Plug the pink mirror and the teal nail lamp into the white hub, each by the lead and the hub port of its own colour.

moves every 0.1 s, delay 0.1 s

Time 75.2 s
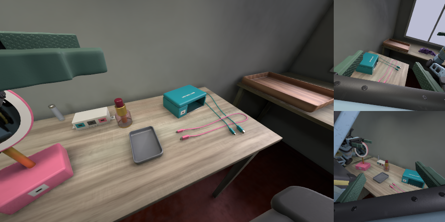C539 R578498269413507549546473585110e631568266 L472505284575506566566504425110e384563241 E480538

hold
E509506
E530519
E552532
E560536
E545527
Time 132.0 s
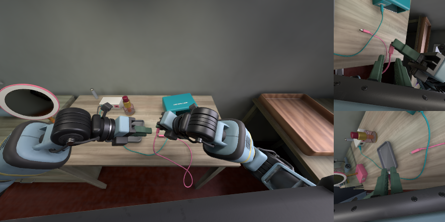C548 R489595312444568547572568487007e581602273 L481588301572561532567427489024e377584252 E495547

hold
R500500499
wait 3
R500500499 L499500500
hold
hold
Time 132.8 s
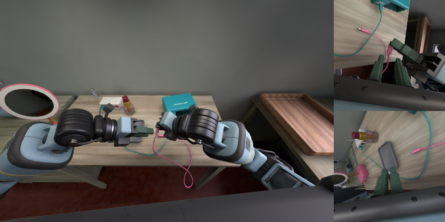C548 R489595312444568547572568488007e581602273 L481588302572561532567427489024e377584252 E495547

hold
L504504503
L509508505500501499500
L513510506
L513511507
L511509505
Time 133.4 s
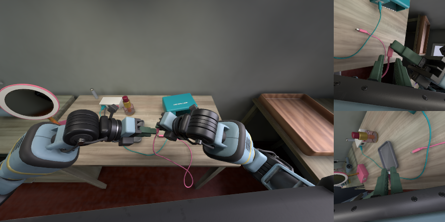C548 R489595312444568547572568487007e581602273 L485592304573561532567426488024e381587254 E495547

L507506503
L504503502
hold
hold
hold
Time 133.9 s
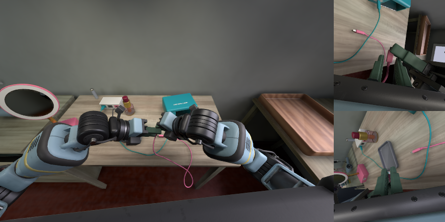C548 R489595312444568547572568488007e581602273 L488594305573561532567426488024e383589255 E495547

L499500499500500500476
hold
L500500500
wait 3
B500501501
B501505502
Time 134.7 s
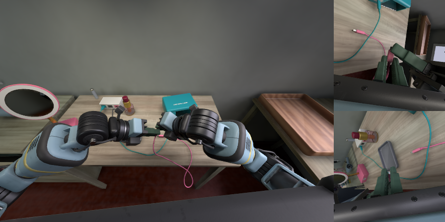C548 R489595312444568547572568488007e581602273 L488594305573561532567426488012e383589255 E495547

B502511505
B503517508
B503522510
B504526512
B505529514
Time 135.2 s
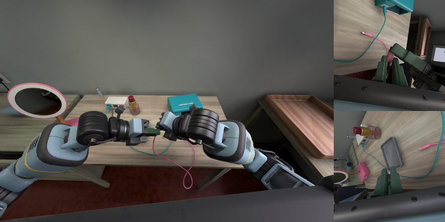C548 R489595312444568547572568488007e581602273 L488594305573561532567426488012e383589255 E495547

B505532516
B505535517
B505536517
B505536517
B505536517
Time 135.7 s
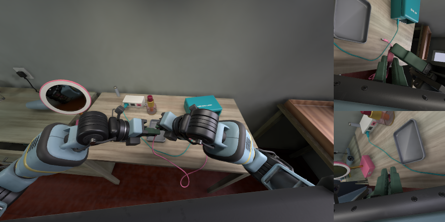C548 R489595312444568547572568488007e579602274 L488594305573561532567426488012e381589254 E495547

B506534516
B505531514
B504528513
B504524512
B503519509
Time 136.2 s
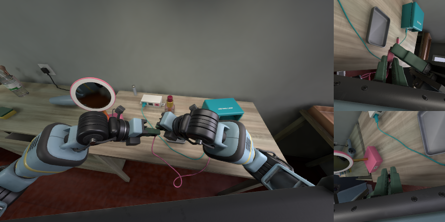C548 R489595312444568547572568488007e580602274 L488594305573561532567426488012e382589255 E495547

B502514506
B501509504
hold
hold
hold
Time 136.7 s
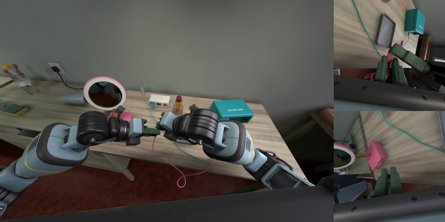C548 R489595312444568547572568488007e581602273 L488594305573561532567426488012e383589255 E495547

hold
hold
hold
hold
hold
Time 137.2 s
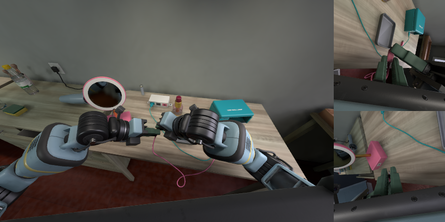C548 R489595312444568547572568488007e581602273 L488594305573561532567426488012e383589255 E495547

R500500500
R500500500500500500515
hold
hold
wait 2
R503496497
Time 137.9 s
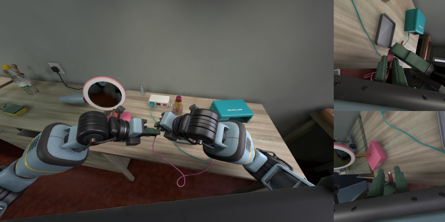C548 R489594312444568547572568488022e581602273 L488594305573561532567426488012e383589255 E495547

R507491494501499499500
R506489492504493496500 L499500500
R501490493508485493500 L497501501500500501500
R491496498511478491500 L491504502499498503500
R481503506513473490500 L485507502498497506500
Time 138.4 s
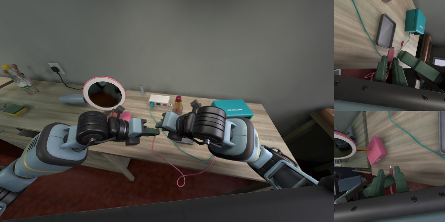C548 R488591309440569542579560515022e584597277 L485595306570563532569428490012e382588255 E495547

R475508511514472490500 L479510503498496510500
R472511513515472491500 L473512504498495513500
R471512514516471493500 L468515505498493515500
R471512516516471494500 L466516504498492517500
R470512517516472495500 L465516505498491518500
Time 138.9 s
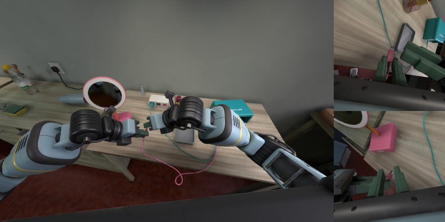C548 R475596317433569528567539564022e580590285 L471602307550579536584446500012e378583254 E495547

R469512517516473496500 L464516505498491518500
R469513517517473497500 L464517504499491517500
R468513518518473498500 L464516504500491517500e495492500
R468513519518473500500 L465517504500491518500e497493502
R467513520518474501500 L465517504501491518500
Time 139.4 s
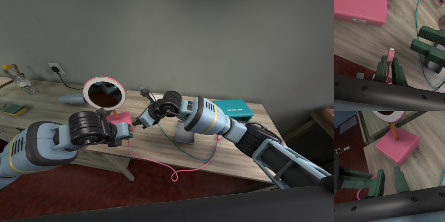C548 R456603328425565512521506597022e568584291 L450612310512590541596479518012e376579254 E495547

R466514520518475502500 L468518504501491517500
R465514519517476503500 L471519504501492515500
R465515518515479503500 L479519505502494512500
R465515517513483503500 L487519505502496507500
R470514512509488503500 L493516504501498504500
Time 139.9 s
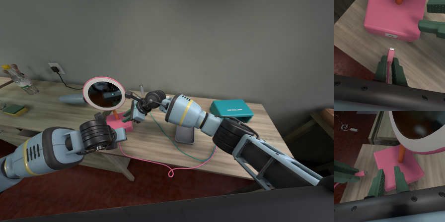C548 R438611338420560500484479597022e545580291 L438622313487589544596499529012e377581254 E495547

R479511506 L497511503
R489508501 L500506501
R496503500
R498502500500500500500
hold
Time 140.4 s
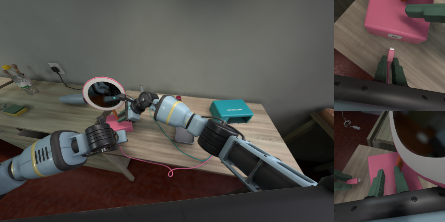C547 R434613339419559499482477596022e537579290 L438624313486589544596500529012e377582254 E495547

hold
R501503500 L499500503
R505505500 L498502507
R507509501 L497503511500499500500
R508510501500500499500 L497503512501498500500
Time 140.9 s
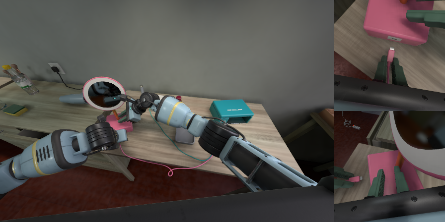C548 R436616339419559499482477596022e538580290 L437625317486589544595500530012e377582254 E495547

R507510500 L498502510
R504510499500500499500 L498502507
R501508499 L498501505
L498501504
L499502503
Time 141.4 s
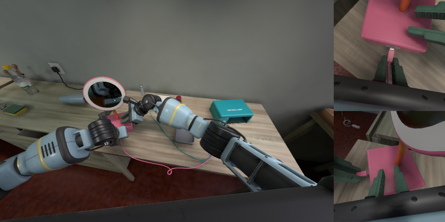C547 R437617340419559499482477596021e539581290 L436626320486589544595500531012e378583255 E495547

L499503503
L499503503
R501508500 L499505503
hold
hold
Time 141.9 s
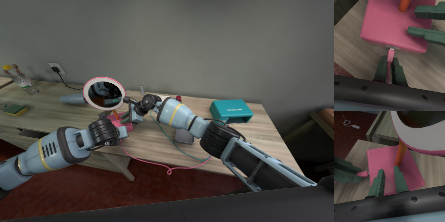C547 R437617340419559499482477596021e539581290 L436626320486588545595500531012e378583255 E495547

R501509499
R502515499500499496500 L498502503
R503520498500499495500 L498500504500500500500
R503521497 L497499506501500501500
L496499509502500501500
R503521498 L495498511
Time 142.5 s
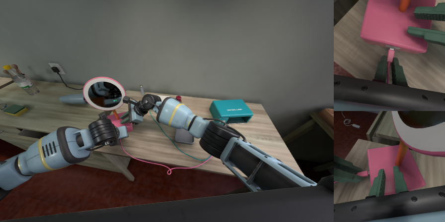C547 R437618340419559499482477595019e539581290 L436626320486588544595500531012e378583256 E495547

R503521497499499495500 L494498512
L494498512503499501500
hold
hold
hold
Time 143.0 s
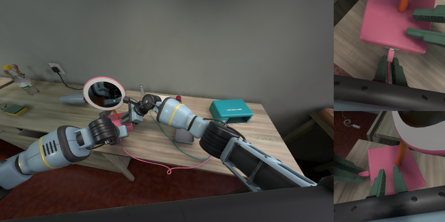C547 R437618340419559499482477596018e538581290 L436626321486589544595500530012e378583256 E495547

L493498512
R503522496 L492497514504499501500
hold
hold
hold
R503519498 L496498506502499501500
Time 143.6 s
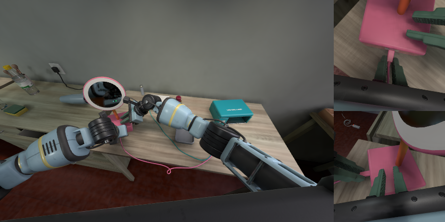C547 R437618340419559499482477596018e539581290 L436626322487589544596500530012e378583256 E495547

R502516500500500496500 L499500501500500500500e499497501
R502512500500500497500 L500500499
R501509500500500498500 L501501497499500500500
R501508500
hold
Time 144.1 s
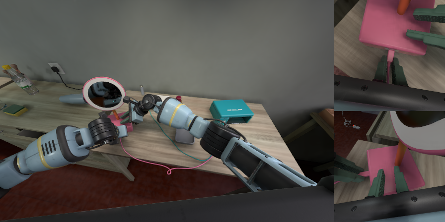C548 R437617339419559499482478596021e539581290 L436626321487589544595500530012e378582255 E495547

hold
R500500500500500500500 L500500500500500500500
hold
hold
hold
R500500500500500500514 L500500500500500500514
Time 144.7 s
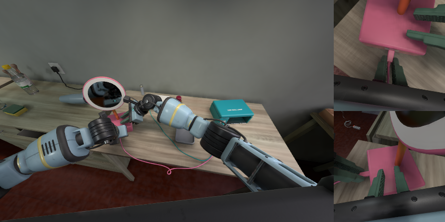C548 R437617339419559498482478596022e539581289 L436626321487589544596500530012e378582255 E495547

hold
hold
R500502499
R502500499500500499500 L500500499
R506495499 L501498496499500500500
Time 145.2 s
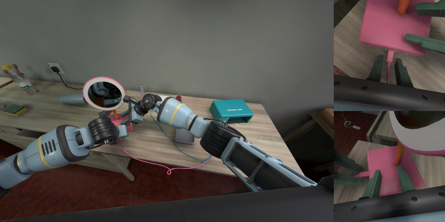C548 R438617339419559499482478596036e540581290 L436626321487589544596500530026e378582255 E495547

R516489499498502498500 L502493494
R532485497494507495500 L503486494
R545488494489513491500 L505480493499501499500
R552494490485518488500 L509474493498502497500
R554500488484521487500 L514470494498504496500
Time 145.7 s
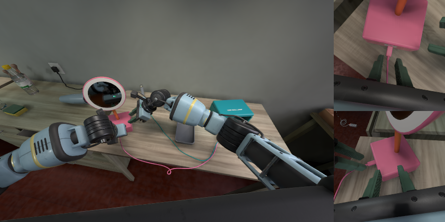C548 R455611337427568503498493600036e560579293 L438617317489590543596498528026e377579257 E495547

R554503487484524487500 L519469496497506494500
R554505487484526487500 L523469498496507492500
R554505487486527487500 L526469499495508490500
R554505487487527487500 L528471501496509489500
R554505487489528488500 L529472501496510489500
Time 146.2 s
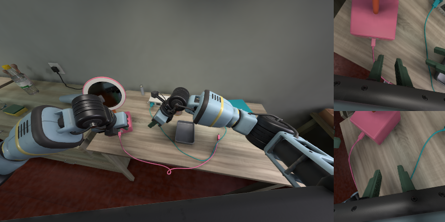C548 R487613328451586513550515585036e582576292 L453599316512593536598483513026e381575263 E495547

R554505487491530489500 L528472502496509489500
R554505486492531490500 L528472502497509488500
R554504487494531491500 L529472502498510487500e509493511
R554504487495531491500 L529472502498510487500
R554504487497532492500 L529471502498509487500
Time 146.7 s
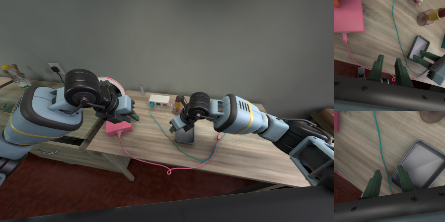C548 R513615322474594523587512547036e599575285 L467584317536589528593463499026e387572270 E495547

R554504487499532493500 L529472502498509488500
R555504487500532493500 L529472502499509488500
R555504487502531494500 L527474502500508488500
R553505488504530495500 L524477502500507488500
R550506489505529496500 L519481502500506490500
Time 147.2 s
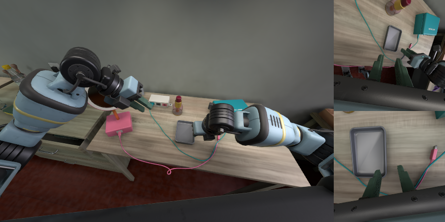C548 R545617314503594533599502486036e615574273 L482569318560578518580442485026e394571276 E495547

R542507492504523497500e521495481 L514486501500504493500
R527511498503514498500e513496487 L508492501501502496500
R513511502501506499500 L504496501501501498500
R504506502 L501498501500501499500
hold
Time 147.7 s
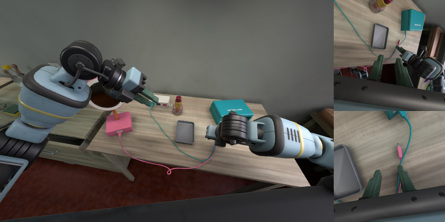C548 R555622313512593535595500468036e621573267 L486565318565574516576438482026e397571277 E495547

hold
R505502504500500500484
R511504509
R517505514
R520507517
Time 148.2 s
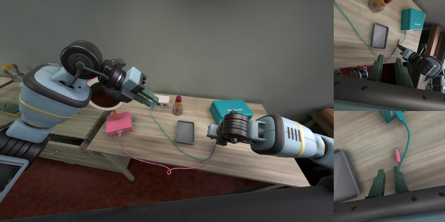C548 R561623317512593535595500468020e623572265 L486565318565574516576438482026e397571277 E495547

R519509517
R516511514
R510513510
R504515507
R501513505
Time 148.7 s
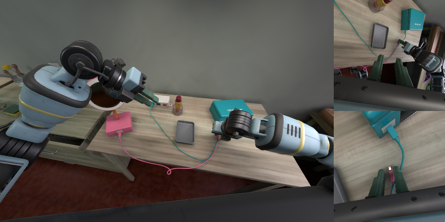C548 R567630323512593535595500468020e625572263 L486565318565574516576438482026e397571277 E495547

R501509504
R500505502
hold
hold
hold
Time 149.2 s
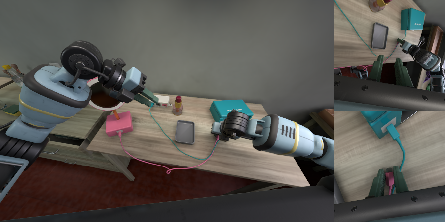C547 R567631324512593535595500468020e624573263 L486565318565574516576438482026e397571277 E495547

hold
R501501501
R502500501
R503500501
R504500500
R504500500
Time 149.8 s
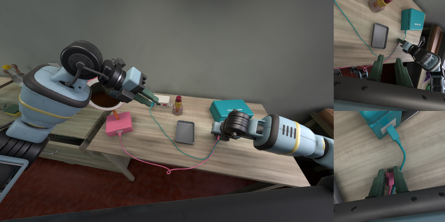C548 R568631324512593535595500468020e625572262 L486565318565574516576438482026e397571277 E495547

R502500500
hold
hold
hold
R497500500501499499506
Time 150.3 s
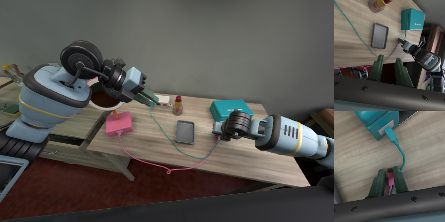C548 R568631324512593535595500468020e625572262 L486565318565574516576438482026e397571277 E495547

R494500501502498499500
R491500501503496499500
R489500501504494499500
R488500501505493499500
R489500501505493499500
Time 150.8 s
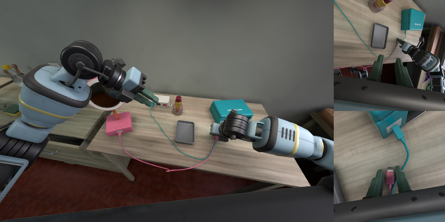C548 R564631324511591541597500474026e624574263 L486565318565574516576438482026e397571277 E495547

R491500500504495499500
R493500499502497500500
R496500499501498500500
hold
hold
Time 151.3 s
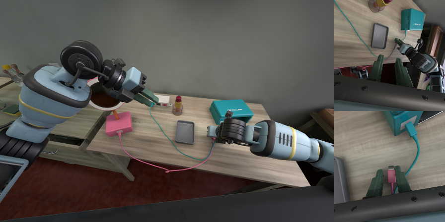C548 R561631324509588546598500481026e623575263 L486565318565574516576438482026e397571277 E495547

hold
hold
hold
R501500501
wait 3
R499500496501505500496
R499501492501510500500
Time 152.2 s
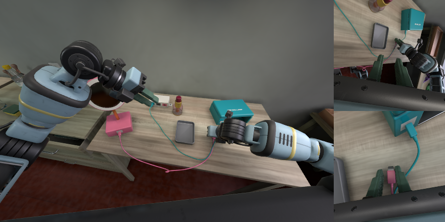C548 R561630324510588546598500479022e623575263 L486565318565574516576438482026e397571277 E495547

R499503491501510500500e495505504
R499503494501508500500e496503503
R499502497501505500500
hold
R500501499
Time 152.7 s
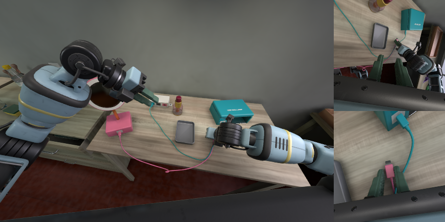C548 R560631321516587546594500467022e621577264 L486566318565574516576438482026e397571277 E495547

hold
R500501499500500500478
hold
R500499499499500500500
R499493499 L498498499
R498485499 L495495499
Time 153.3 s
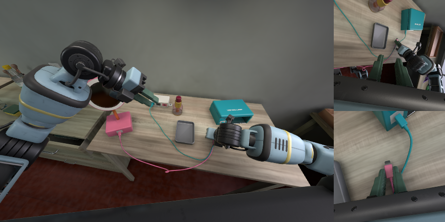C548 R560631321516587546594500467016e621577264 L486565318565574516576438482026e397571277 E495547

R492471497500499502500 L491490498
R483459495500497503500 L488485496500500501500
R469455498501496504500 L483480495499500502500
R457459503501495504500e474497531 L478477495499500503500
R448468511501495504500e463499537 L477476496499500503500
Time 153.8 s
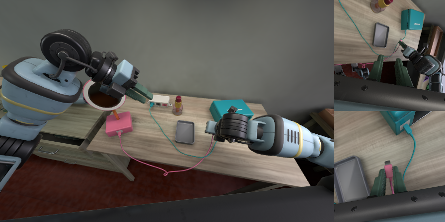C547 R550613320510588547596505471016e616574273 L479558316563576516577439482026e392565277 E495547

R444476518500495503500 L479478495499500503500
R443485524500495502500 L484482496
R443491527501495502500 L488487497500500501500
R445498531501496501500 L493493498
R447503535501496500500 L497496500
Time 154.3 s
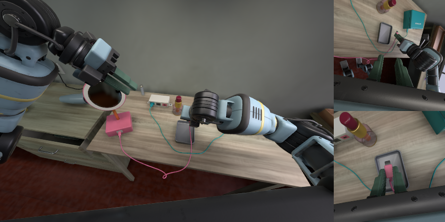C548 R520603331501588548598509480016e589574290 L470548314560578515580442482026e389559276 E495547

R450509538501496499500
R455514541501497498500
R461521543501498497500
R468528544501499496500
R478534541501500496500
